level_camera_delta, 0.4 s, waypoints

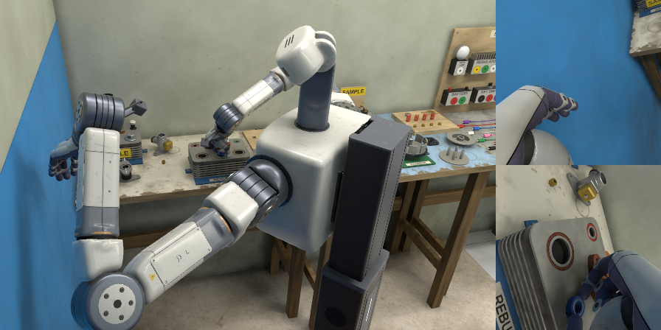R -64 800 1388, 31 92 22, -71 7 71, 9, tips 18 30 107, 18 63 107, 7 44 65, -10 42 57, -22 41 52. L -321 540 806, 0 100 0, 79 0 -61, 96, tips 15 12 123, 21 -106 124, 4 -106 125, -13 -107 122, -28 -104 102. Base. Camera 879, 2 52 86, 100 -3 0

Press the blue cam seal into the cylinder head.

R501501502500500500491t500502499i501496499m500500500r500500500l500500500 L500500500 B500500500
